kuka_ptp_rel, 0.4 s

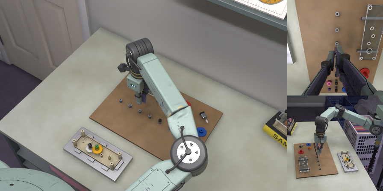R joints 19 106 -84 86 -75 97 -30, 726 240 108, 0 0 -100, 99 14 0, 3. Torso joints 600. Base. Camera 148 -277 1148, 46 40 -80, 66 -75 1

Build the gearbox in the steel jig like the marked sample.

PTP_REL {A1 6.61, A2 2.73, A3 5.70, A4 16.45, A5 5.44, A6 -0.25, A7 11.27}
GRIP(0.0)
